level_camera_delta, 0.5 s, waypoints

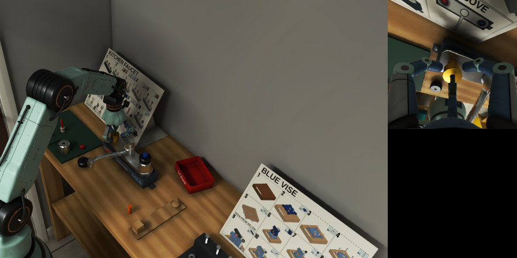R -217 1042 1177, 0 100 -1, 58 0 -81, 42, tips 0 -29 132, 25 15 132, -25 15 133. Base. Camera 1125, 7 63 77, 99 -11 0

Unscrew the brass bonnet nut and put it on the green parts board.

R500500500500592499500t500500500i500500500m500500500 B500500500
